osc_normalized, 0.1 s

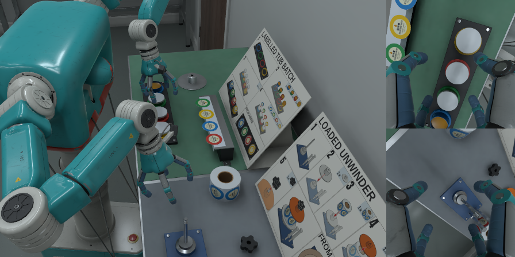R 385 -348 156, 31 -6 -95, 29 -95 16, 93, tips 0 -53 123, 53 0 123, 0 53 123, -53 0 123. L 304 80 125, 24 -17 -96, -26 -96 11, 93, tips 0 53 123, 53 0 123, 0 -53 123, -53 0 123. Base. Camera 480 -963 883, -5 75 -66, 100 7 2

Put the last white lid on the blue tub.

[-0.004, -0.006, -0.002, 0.000, 0.000, 0.000, -0.48, 0.000, 0.000, 0.000, 0.000, 0.000, 0.000, 0.000, 0.000, 0.000, 0.000, 0.000, 0.000, -0.001, -0.008, -0.002, 0.000, 0.000, 0.000, -0.48, 0.000, 0.000, 0.000, 0.000, 0.000, 0.000, 0.000, 0.000, 0.000, 0.000, 0.000, 0.000, -0.038, 0.004, -0.017]
